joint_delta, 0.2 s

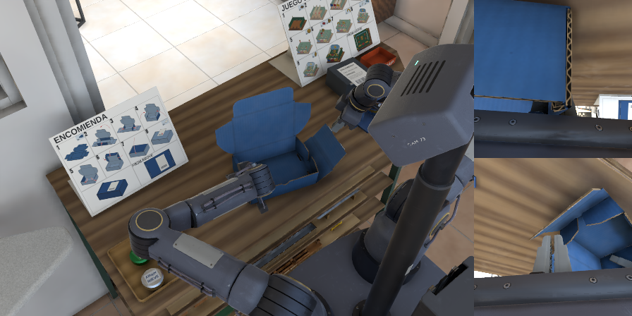R joints 84 51 99 117 -71 69 1, 427 -310 141, 35 17 -92, -55 84 -5, 3. L joints 21 82 63 112 -138 74 85, 523 -23 31, 68 -19 -71, 27 96 0, 9. Torso joints 540. Base. Camera -222 480 1150, 54 -36 -76, -59 -81 -3

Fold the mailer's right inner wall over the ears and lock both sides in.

R587523520530457433579497 L500503497501491500505499 B500500500
